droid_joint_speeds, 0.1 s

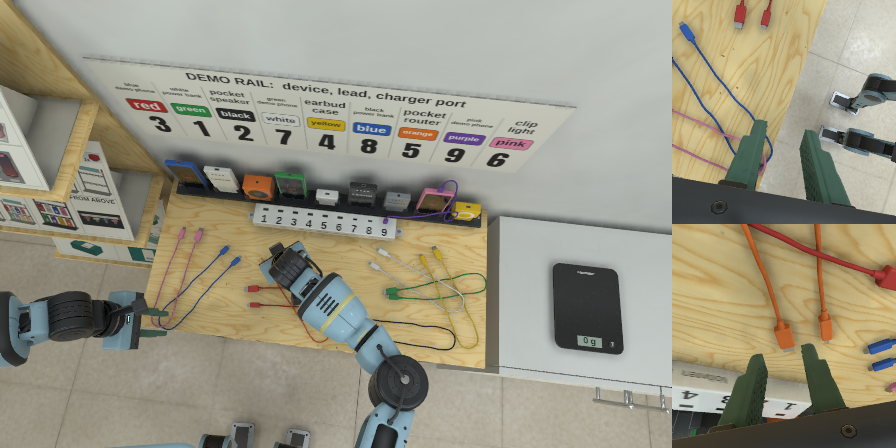R joints 94 22 -84 77 67 -62 18, 621 -60 47, 32 27 -91, -63 77 1, 31. L joints 138 52 -124 124 104 -47 -19, 417 159 158, 6 -40 -91, -99 -14 0, 30. Torso joints 447. Base. Camera 388 -232 1123, 30 4 -95, 12 -99 0

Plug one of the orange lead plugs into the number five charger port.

[-0.06, -0.08, -0.01, -0.12, -0.04, 0.06, -0.03, 0.72, 0.00, 0.00, 0.00, 0.00, 0.00, 0.00, 0.00, 0.72, 0.000, 0.000, 0.000, 0.00]
